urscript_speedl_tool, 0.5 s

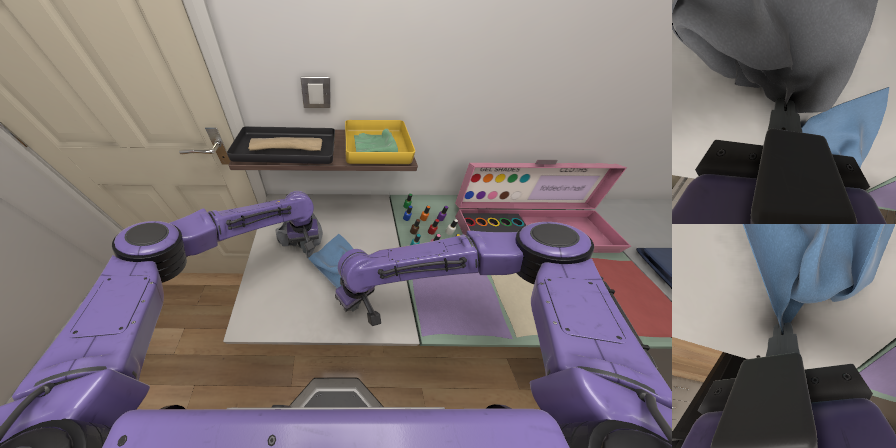R 49 649 240, 0 100 0, 82 0 58, 2. L -106 660 446, 0 100 0, 98 0 17, 2. Base. Head 0 50. Camera 678, 0 77 64, 100 0 0

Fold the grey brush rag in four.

speedl(in_tool([0.000, 0.000, 0.000, 0.00, 0.00, 0.00]), a=5) # right
rq_move(248) # right
speedl(in_tool([0.027, -0.014, -0.007, 0.00, 0.00, 0.00]), a=5) # left
rq_move(251) # left
set_base([0.000, 0.000, 0.000])
set_head([0.00, 0.00])
